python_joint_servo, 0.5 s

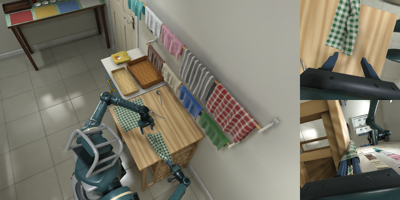R joints 43 30 -59 60 148 -77 162, 481 -66 5, -17 99 0, -2 0 100, 13. L joints 85 52 -84 107 96 -80 -36, 448 174 89, 1 -26 -96, -100 0 -1, 70. Torso joints 297. Base. Camera 72 -460 1510, 30 50 -81, 88 -48 3
right.servo_j([0.759, 0.528, -1.024, 1.042, 2.583, -1.337, 2.831])
right.gripper.move(0.013)
left.servo_j([1.478, 0.909, -1.462, 1.865, 1.673, -1.399, -0.632])
left.gripper.move(0.070)
torso.move(0.297)
base.move(0.000, 0.000, 0.000)

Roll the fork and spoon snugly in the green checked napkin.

right.servo_j([0.764, 0.541, -1.015, 1.013, 2.587, -1.378, 2.823])
